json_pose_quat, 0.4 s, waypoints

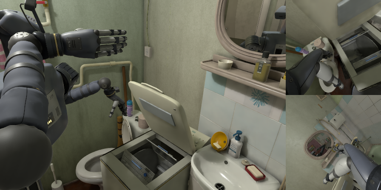R 359 11 1596, 36 93 -5, 93 -36 8, 96, tips 15 -12 123, 21 106 124, 4 106 125, -13 107 122, -28 104 102. L 250 454 1041, -3 -35 -94, -62 -73 29, 96, tips 15 12 123, 21 -106 124, 4 -106 125, -13 -107 122, -28 -104 102. Camera 555 -589 1688, -13 90 -43, 99 14 0
{"right": {"position": [0.359, 0.011, 1.596], "rotation": [0.366, -0.581, -0.432, -0.584], "gripper": 0.096, "thumb": [0.015, -0.012, 0.123], "index": [0.021, 0.106, 0.124], "middle": [0.004, 0.106, 0.125], "ring": [-0.013, 0.107, 0.122], "little": [-0.028, 0.104, 0.102]}, "left": {"position": [0.250, 0.454, 1.041], "rotation": [0.172, 0.928, -0.327, 0.042], "gripper": 0.096, "thumb": [0.015, 0.012, 0.123], "index": [0.021, -0.106, 0.124], "middle": [0.004, -0.106, 0.125], "ring": [-0.013, -0.107, 0.122], "little": [-0.028, -0.104, 0.102]}}

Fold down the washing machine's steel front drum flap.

{"left": {"position": [0.313, 0.357, 0.924], "rotation": [-0.013, 0.938, -0.345, -0.031]}}
